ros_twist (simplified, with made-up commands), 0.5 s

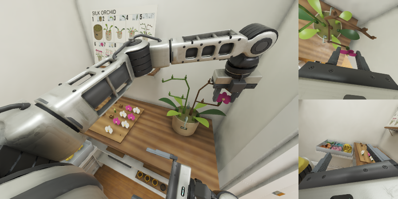R 201 125 179, -24 97 2, 89 21 42, 110. L 543 -16 299, 29 -5 -96, 30 -94 14, 46. Base. Head 33 35. Camera 113 49 520, 68 45 -57, 55 -83 0

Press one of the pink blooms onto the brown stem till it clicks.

right_twist: {linear: {x: 0.000, y: 0.000, z: 0.000}, angular: {x: 0.00, y: 0.00, z: 0.00}}
right_gripper: {position: 0.110}
left_twist: {linear: {x: 0.000, y: 0.000, z: -0.001}, angular: {x: 0.00, y: 0.00, z: 0.00}}
left_gripper: {position: 0.036}
cmd_vel: {linear: {x: 0.000, y: 0.000}, angular: {z: 0.000}}
head: {pan: 0.00, tilt: 0.00}
